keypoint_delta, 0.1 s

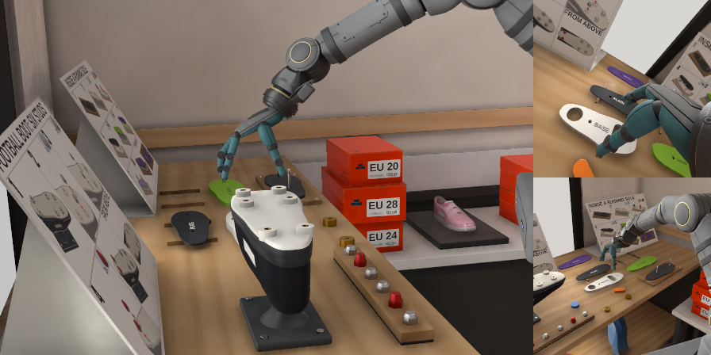R -32 293 1254, 3 96 -26, -100 3 0, 81, tips 13 -10 103, 18 89 104, 3 89 105. Base. Camera 396, -1 23 97, 100 3 0

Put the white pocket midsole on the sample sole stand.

R489529504498504518499498499
